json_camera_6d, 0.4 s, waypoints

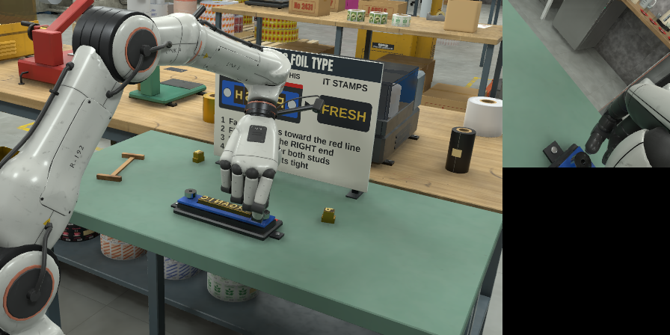R 17 95 1155, -6 92 39, -15 37 -92, 13, tips 25 42 154, 25 91 156, 9 62 100, -14 58 87, -31 57 79. Base. Camera 553, 4 -93 -37
{"arm": {"position": [0.017, 0.095, 1.155], "rotation": [0.987, 0.114, -0.115, -0.150, 0.373, -0.916], "gripper": 0.013, "thumb": [0.025, 0.042, 0.154], "index": [0.025, 0.091, 0.156], "middle": [0.009, 0.062, 0.100], "ring": [-0.014, 0.058, 0.087], "little": [-0.031, 0.057, 0.079]}, "base": [0.000, 0.000, 0.000]}

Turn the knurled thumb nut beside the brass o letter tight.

{"arm": {"position": [0.019, 0.095, 1.152], "rotation": [0.743, -0.210, 0.636, 0.667, 0.308, -0.678], "gripper": 0.013, "thumb": [0.024, 0.042, 0.154], "index": [0.024, 0.091, 0.157], "middle": [0.009, 0.061, 0.105], "ring": [-0.014, 0.058, 0.092], "little": [-0.031, 0.057, 0.082]}, "base": [0.000, 0.000, 0.000]}
